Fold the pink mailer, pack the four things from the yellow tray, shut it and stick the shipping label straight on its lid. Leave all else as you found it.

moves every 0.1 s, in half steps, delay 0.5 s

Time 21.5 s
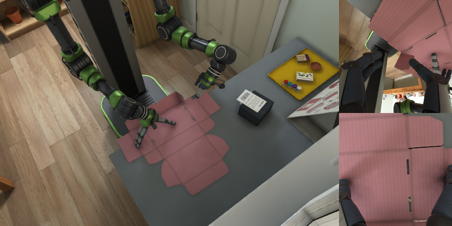C559 R461784389519591464415497447126t500397627i512602629m488601629e375727462 L511760436456589514466498406059t500539646i512463647m488463647e483723506

R496502532511452509500m500506496 L567496412506448539500
R496508532509456511500t500498499 L549498425506458532500
R496524524506468508500m500501499 L527498451503472519500
R499536511503482503500
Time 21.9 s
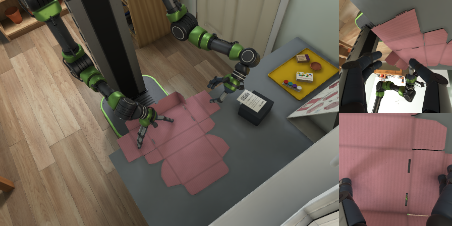C559 R461781391521593470422498437126t500400629i512602629m488595634e376727460 L529757429433574509496508400059t500539646i512463647m488463647e500714496

R498532504495494497500
R498518501487498490500t500501500
R497510503477500485500
R497508503470500483500t500503502
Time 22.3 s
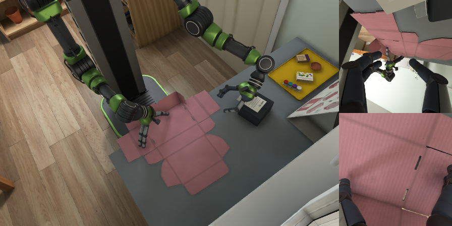C559 R460782396523596481442498419126t500398628i512602629m488603629e379726457 L541756415417555491521516404059t500539646i512463647m488463647e516700487

R497506503463500481500t500503502m500498502
R496506501459500479500m500497502 L500500500
R494504502456502479500t500503502
R496506501458502481500m500496503
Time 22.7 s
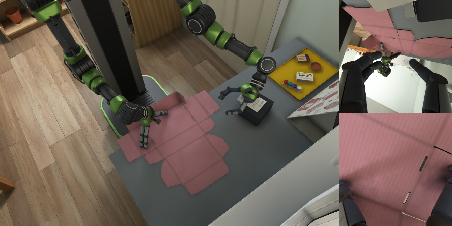C559 R460785397526595481448497415126t500395625i512602629m488604627e379726456 L543756411416552486527517405059t500539646i512463647m488463647e519697485

R496506501462502482500
R496508498467502486500m500497502
R496508498470502489500 L499500498
R496508498475504492500m500496503
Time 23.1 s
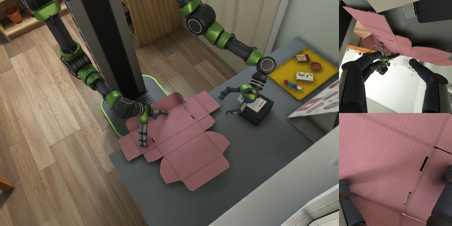C559 R461783397538586467448490415126t500397626i512602629m488604627e373727463 L543756412416552486527517405059t500539646i512463647m488463647e519697485

R497510497481504495500
hold
hold
hold
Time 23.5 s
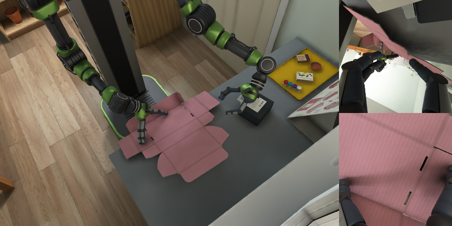C559 R460782398547575453446482418126t500397627i512602629m488603628e366727471 L543756412416553486527517405059t500539646i512463647m488463647e519696485

hold
L488500495
L476500486499498496500
Rt500501501 L459502479499498493500
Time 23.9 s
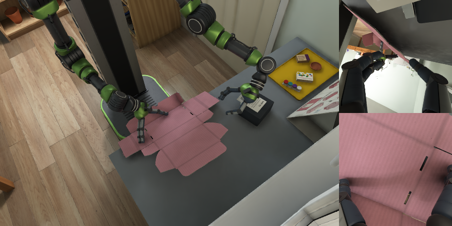C559 R460782398550569448445479419126t500397627i512602629m488603628e363726474 L543756411416553486527517405059t500539646i512463647m488463647e519696485

L448502476499498490500
L443506475499498490500
Rt500503502 L441512476498498488500
L449526483500496487500
L454538489501496489500
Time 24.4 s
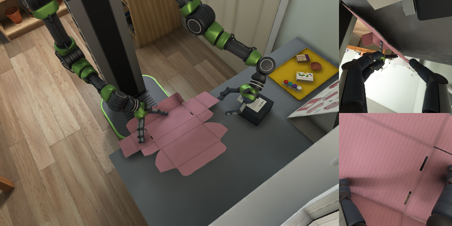C559 R460782398550569448445479419126t500397627i512602629m488603628e363726474 L542756411416553486527517405059t500539646i512463647m488463647e518698485

Rt500503502 L457544492500492494500
L454542492500490503500
L451538489500486516500
L449530486499486530500
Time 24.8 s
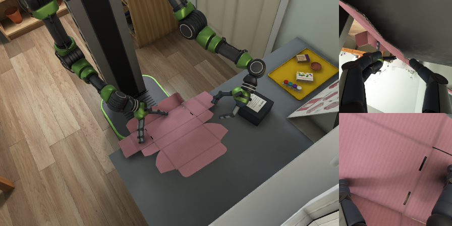C559 R460782398550569447445479419126t500396626i512602629m488602629e363726474 L533757407420558484529515406059t500539646i512463647m488463647e509705487

L449522483499488545500
L452514483495490556500
L460506487495494554500
L468502493496498542500
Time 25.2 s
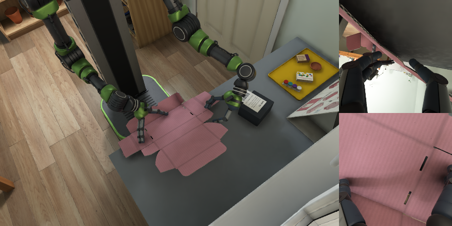C559 R460782398550569448445479419126t500397627i512602629m488602628e363726474 L526763405423561482533514407059t500539646i512463647m488463647e502710490

L480498498499500527500
hold
L496498501
hold
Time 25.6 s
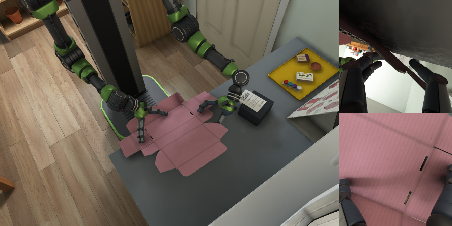C559 R460782398550569448445479419126t500397627i512602629m488602628e363726474 L518767402413543476536520409059t500539646i512463647m488463647e502710488

hold
R499514493499504508500 L498498501500504497500
R501516492507504512500 L498496501502508493500
R501518492518502519500t500502501 L494492502502512490500
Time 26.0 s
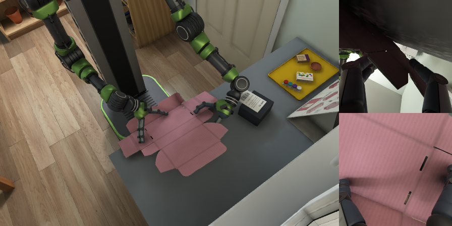C559 R460782398550569448445479419126t500397627i512602629m488602628e363726474 L514767401407526475532526409059t500539646i512463647m488463647e507705484

R502520490526502525500 L493492504503512487500
R502522490537502532500 L488500510498510488500
R502526490545502535500t500501501 L483508514494506490500
R499526490544502534500 L480516517491502489500
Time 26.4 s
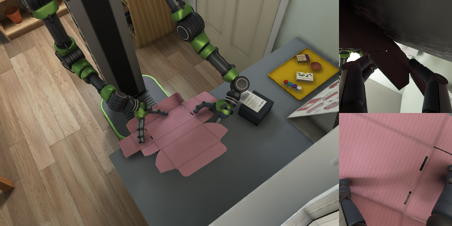C559 R460782398550569448445479419126t500397627i512602629m488602628e363726474 L513767401407525475531526409059t500539646i512463647m488463647e507704483

R498526491542502528500m500494504 L477518516488500489500t500495500
R498526491536500522500t500501501m500494505 L477516516486498486500t500493500
R498524494534500516500m500494504 L477514516484498487500t500491499
R497522497525502511500m500494504 L479508515483496486500t500490499
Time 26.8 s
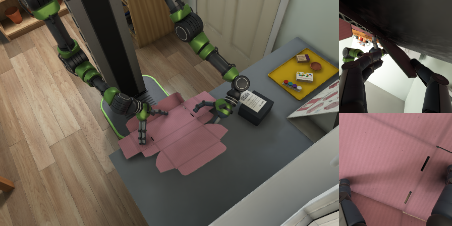C559 R461783398542581459447485417126t500398627i512602629m488604627e368727468 L513766402407531481528525407061t500541646i512463647m488463647e505706484

R497520497517502504500t500503502 L479504515483496486500t500490499
L480500514483496483500t500491500
L482498515483496483500
L482498515483496483500t500493500
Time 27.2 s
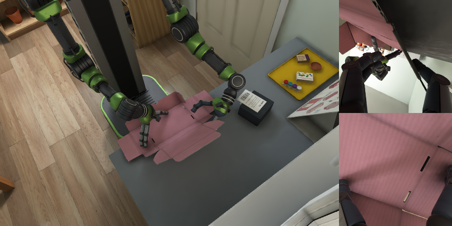C559 R461784397525594478448494415126t500396626i512602629m488603628e378726458 L511769405410537478530517406064t500544646i512463647m488463647e500711489

Rt500502502 L483498517486496483500
L481496518487498482500
L483496520490502482500
Rt500504503m500496503 L487498519494506484500
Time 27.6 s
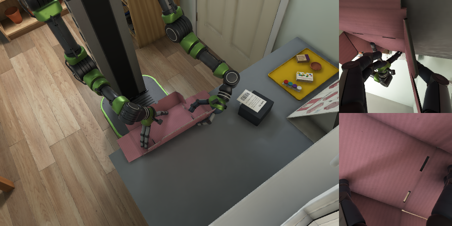C559 R461785397521597485449498414126t500397626i512602629m488602629e381726454 L508770407413542473533507406059t500539645i512463647m488463647e494717496

L490500516497510487500t500496499
hold
Rt500504503m500496503
Lt500496500
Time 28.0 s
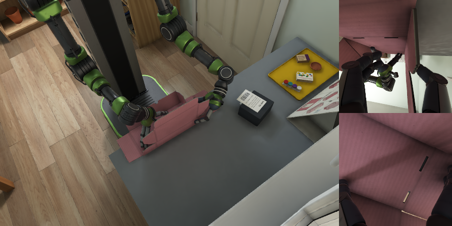C559 R460785397521597485449498414126t500395625i512602629m488602629e382726454 L506770409419549467535495407058t500537646i512463647m488463647e487721502

hold
Lt500496500
hold
L502498493507500505500
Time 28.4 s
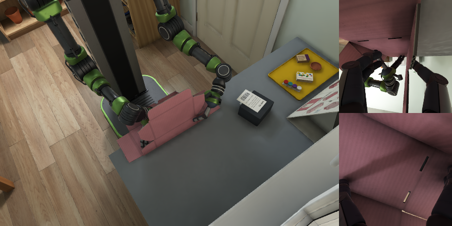C559 R461785397521597486449499414126t500397626i512602629m488602628e382726454 L505770411422554469531491405058t500538645i512463647m488463647e484722505

L512498480518498516500
R496518498 L526504465525494521500
L538520452524488514500
L553534464521482500500t500497500
L571540495517478489500t500498500
L579534523513478484500t500499500
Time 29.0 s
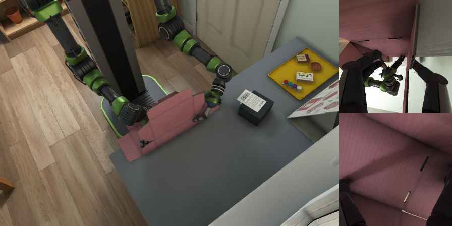C559 R461785397521597486449499414126t500397627i512602629m488603628e382726454 L505770411421553470531493405058t500538646i512463647m488463647e485722505

L576520538508482485500t500500499
L557510533505488488500t500501500
Rt500503502 L532502520t500503500
hold
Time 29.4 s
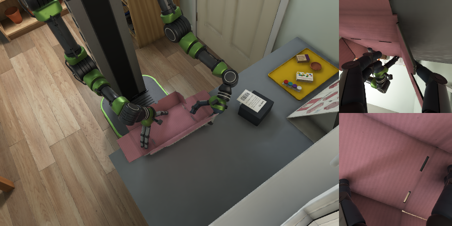C559 R461785397521597486449499414126t500397627i512602629m488603628e382726454 L512773405419552472537507407056t500536646i512463647m488463647e492717496

Rm500495504 L504500502
hold
hold
Rt500502502 L489492509496508495500
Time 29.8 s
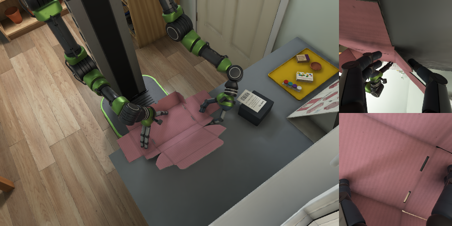C559 R461785397521597486449499414126t500397627i512602629m488603628e382726454 L523777410426559467546508412056t500536645i512463647m488463647e494717498

L478480521492516491500
L467462533493526482500
L460446536494534477500
Rm500494504 L448446522495542473500
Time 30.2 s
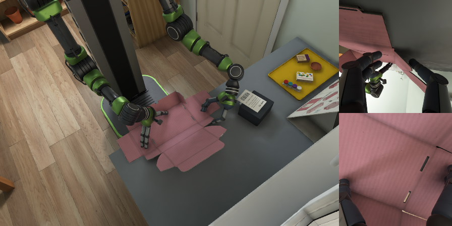C559 R461785397521597486449499414126t500397627i512602629m488603628e382726454 L525777411427560467547508412058t500538645i512463647m488463647e495717499

L436456501494548468500
Rt500505504 L434476474493554467500
L437496453492556465500
Rm500496503 L447518437492554465500
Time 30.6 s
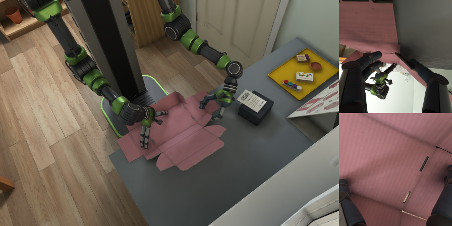C559 R461785397521597486449498414126t500396626i512602629m488603628e382726454 L522774414428563471539503408059t500539645i512463647m488463647e492719501

L458536431493548467500
L471544438494538474500
L485544450496526480500
L493532470
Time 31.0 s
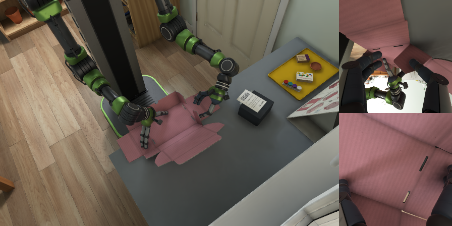C559 R460785397521597485449498414126t500396626i512602629m488602629e382726454 L514768415434573485518496402059t500539645i512463647m488463647e487721502

Rt500505504 L497516484498508494500
L499506493
Lt500502501
L499502498
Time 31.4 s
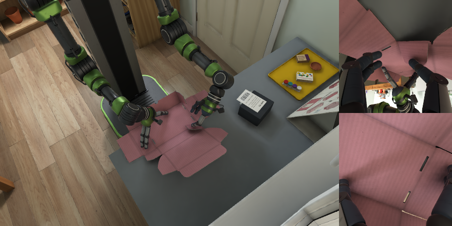C559 R461785397521597486449499414126t500397626i512602629m488602628e382726454 L507772406446584499489491401058t500538645i512463647m488463647e488717493

hold
Lt500502500
Lt500502500
L500494503501498502500
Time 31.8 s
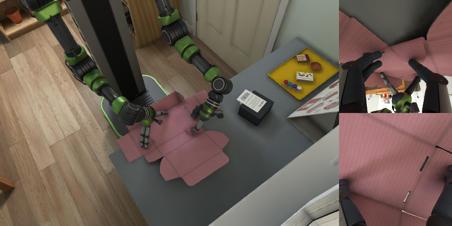C559 R461785397521597486449499414126t500397627i512602629m488602628e382726454 L506776402450587501482491402058t500538645i512463647m488463647e489715489

L505478512502492506500t500502500
L515460524503482513500
L532452538505470522500
L551456549507460528500
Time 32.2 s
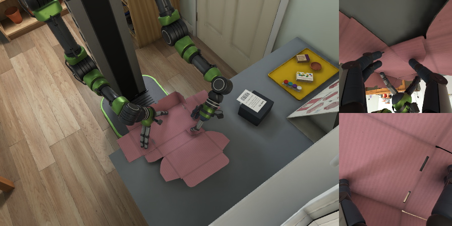C559 R461785397521597486449499414126t500397627i512602629m488602628e382726454 L506776402450587501481490402058t500538646i512463647m488463647e489715488

L572468557510460528500
L577474561510472515500t500499500
L558466566510506484500
L529458569507540455500
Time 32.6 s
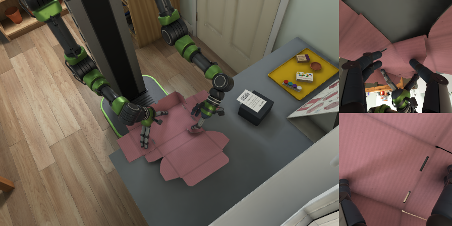C559 R461785397521597486449499414126t500397627i512602629m488602628e382726454 L507773403448585500485491402060t500540646i512463647m488463647e489716490

L505452571502566433500
L494454573494578424500
L490464581487582422500
L489474590482580426500
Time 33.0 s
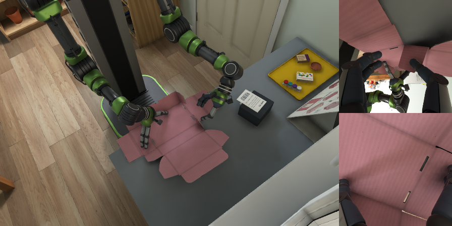C559 R461785397521597486449499414126t500397627i512602629m488602628e382726454 L517767412438578491507494400060t500540646i512463647m488463647e491718496

L485490604481572430500
L482502612482568434500
Rm500495504 L486516614483566439500
L493530607481570443500
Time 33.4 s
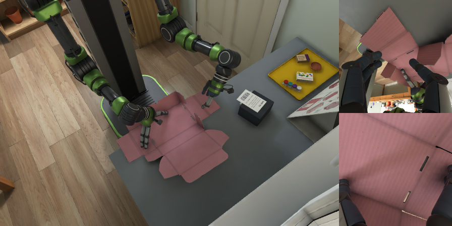C559 R461785397521597486449499414126t500397627i512602629m488602628e382726454 L521760425468595507473498404059t500539646i512463647m488463647e487720500

L507554593482574447500
L518574574483574454500
L521578550488568463500
L520568530491554474500
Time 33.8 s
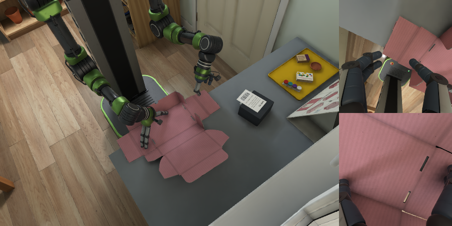C559 R461785397521597486449499414126t500397627i512602629m488602628e382726454 L520759439505600502441505419059t500539646i512463647m488463647e473726515

L513544515494534484500
hold
hold
hold
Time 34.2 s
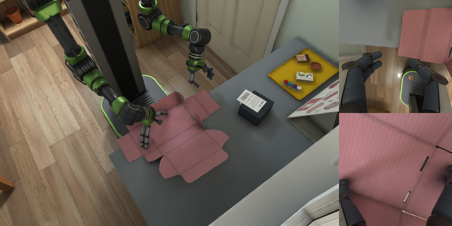C559 R461785397521597486449499414126t500397627i512602629m488603628e382726454 L521767456533592482416521450059t500539646i512463647m488463647e457727532

Rm500494505
hold
L502514496499512496500
L505532496494528490500
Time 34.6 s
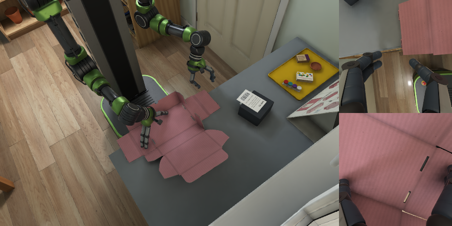C559 R461785397521597486449499414126t500397627i512602629m488603628e382726454 L524774459537588472410527466059t500539646i512463647m488463647e453726535

Rt500504503 L506548495485550476500
Rm500493505 L503554495476568462500
L506542479469576450500
L512520461461576441500
Rm500493505 L516504450453578440500
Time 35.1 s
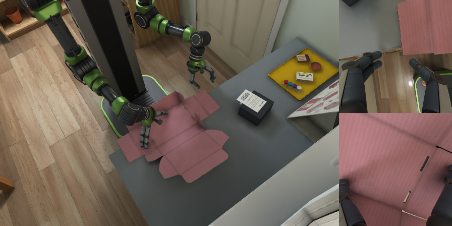C559 R461785397521597486449499414126t500397627i512602629m488603628e382726454 L524775458537588470409528469059t500539646i512463647m488463647e453726535

L517494455445580447500
L510468465449574461500
Rt500503503 L502434477461560478500
L493402482477542491500
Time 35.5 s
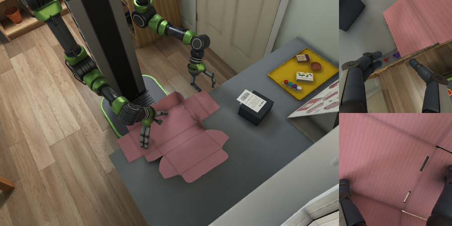C559 R461785397521597486449499414126t500397627i512602629m488603628e382726454 L525782457539577450409541493059t500539646i512463647m488463647e450725536

L486386486489526499500
L472386479497512505500
L458392472502504509500
Rt500506505m500495504 L442406462507498515500
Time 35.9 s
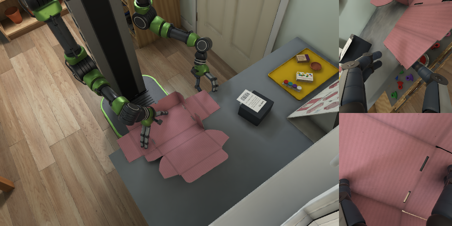C559 R461785397521597486449499414126t500397627i512602629m488602628e382726454 L527780449526545415429568515059t500539646i512463647m488463647e450726534

L430420454510494518500
L419438447514488523500t500499499
Rt500506505 L414452444515484524500t500498499
L410470442521478525500
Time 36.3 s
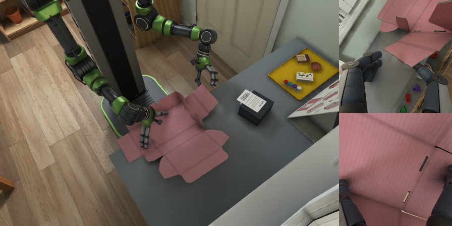C559 R460785397521597485449498414126t500396625i512602629m488602629e382726454 L524763446514539409432570520060t500540646i512463647m488463647e452726532

L409488441522470523500
L409504441525460523500
L411518444531450524500
L421536449533442527500t500501501
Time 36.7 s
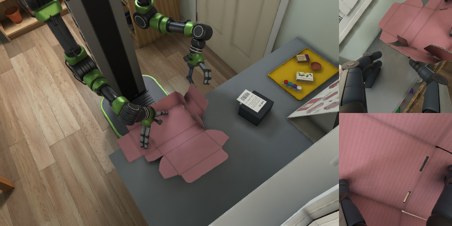C559 R461785397521597486449499414126t500397626i512602629m488602628e382726454 L514750439513546412424562521059t500539645i512463647m488463647e451726535

L433556452536438530500
L454576463535432533500t500502501
L475590477535428536500t500503501
L494586492536428530500
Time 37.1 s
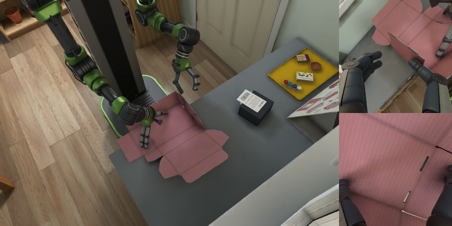C559 R461785397521597486449499414126t500397626i512602629m488603628e382726454 L500749429521559422414549513057t500537645i512463647m488463647e454726539

L505570503532434520500t500504501
L503526500525456505500t500504500
L495478494515480490500t500504500
L494432490505494488500
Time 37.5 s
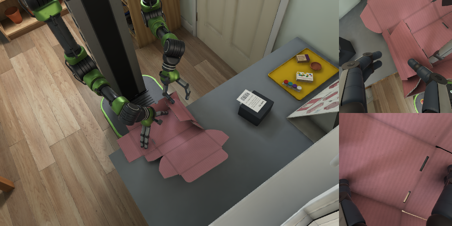C559 R461785397521597486449499414126t500397627i512602629m488603628e382726454 L490758423534576445407534490056t500536645i512463647m488463647e460726536

L495386488500494494500
L492384478498488507500
Rt500506505 L483412464500484516500t500501500
L480450464500486516500
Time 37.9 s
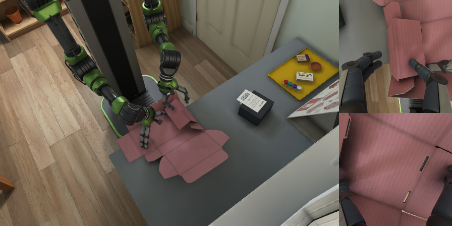C559 R460785397521597486449499414126t500397627i512602629m488602628e382726454 L489766423539587470411528465058t500538646i512463647m488463647e463727528

Rm500494505 L485476473t500499500
L493492488t500498500
hold
hold
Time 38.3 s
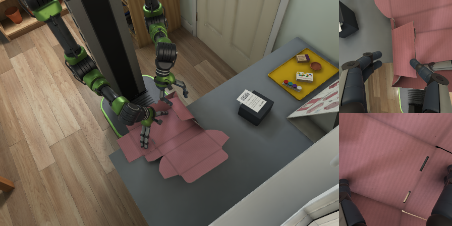C559 R461785397521597486449499414126t500397627i512602629m488603628e382726454 L488751421541587472413529461061t500541646i512463647m488463647e464727523

hold
hold
hold
Rm500493506 L491526486501494510500t500492500i500508500m500508500
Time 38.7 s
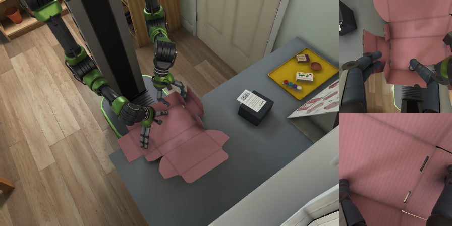C559 R461785397521597486449499414126t500397627i512602629m488603628e382726454 L486746417538589475413525457060t500540646i512463647m488463647e465726516

L484554472500490518500t500497500i500502500m500502500
L481590461499488524500t500486497i500511498m500511498
Rm500492506 L484614459498488525500t500495500i500505500m500505500
L489634468497488521500t500495500i500505500m500505500
L494638477496490517500t500492499i500506499m500506499
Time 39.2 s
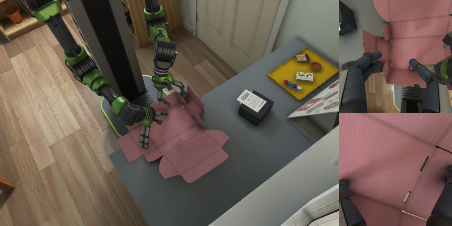C559 R461785397521597486449499414126t500397627i512602629m488603628e382726454 L486746417538589474413525457060t500539646i512463647m488463647e465726516

L495616488t500480494i500516496m500516496
L497582497t500501500i500500501m500500501
L497552500t500508502
R493514498 L498534501i500492502m500492502
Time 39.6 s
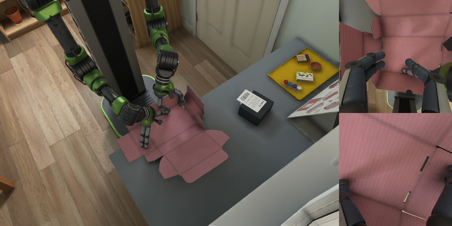C559 R461785397521597486449499414126t500397627i512602629m488603628e382726454 L484758412529593476413515452040t500529644i512471646m488471646e466726514

R477494485500504497500 L500522500
R454470473500506494500
R418442464498512491500 Lt500506502m500496502
R386422470497518490500t500501501m500498502 Lt500507502
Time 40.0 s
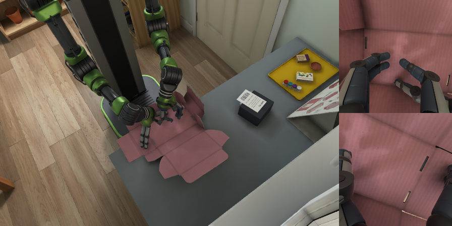C559 R461785397521597486449499414126t500397627i512602629m488602628e382726454 L483777409524594476415508448019t500517642i512481645m488481645e466726515

R359420500495526491500t500496497m500504497 Lt500508503
R342432533495530491500t500495496m500506496 Lt500509503m500496502
R333456543496532493500m500505496 Lt500510503m500496503
R333482538498530491500t500498498 Lt500511503m500495503
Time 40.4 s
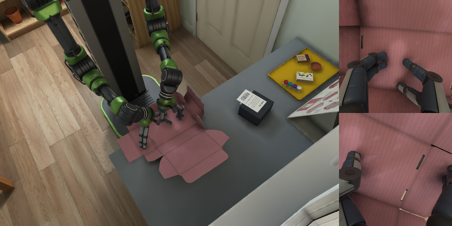C559 R458783396522597485448499415126t500400629i512602629m488598632e381726454 L482779409523594475415507448033t500524644i512473647m488475645e466726515

R343510522498526491500 Lt500512503
R363532508498522494500m500501499 Lt500513503m500494503
R400554490497516497500 Lt500513503m500493503
R438568476499512498500 Lt500514503
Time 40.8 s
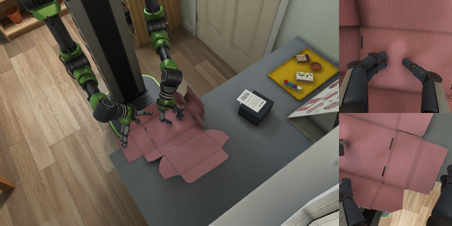C559 R438772394525595481438501421126t500399629i512602629m488599631e371727465 L482779408523594475415507448033t500523644i512473647m488474645e466726515

R475566467500508500500 Lt500514503m500492503
R497554466 Lt500515503m500491503
R507532474 Lt500516503m500490503
Lt500516503
